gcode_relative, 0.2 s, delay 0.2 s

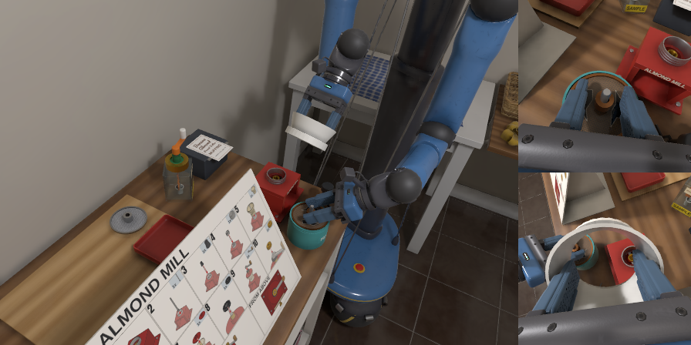R 471 62 1088, 63 12 -77, 19 -98 0, 69. L 544 163 939, 50 -65 -57, -79 -61 0, 42. Base. Camera 1104 548 1628, -53 -54 -66, -75 66 6

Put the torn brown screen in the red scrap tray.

T1 G91 G1 X0.0 Y0.0 Z0.0 A0.0 B0.0 C0.0 S81.5
T2 G91 G1 X-0.4 Y0.1 Z-0.2 A0.0 B0.0 C0.0 S2.5
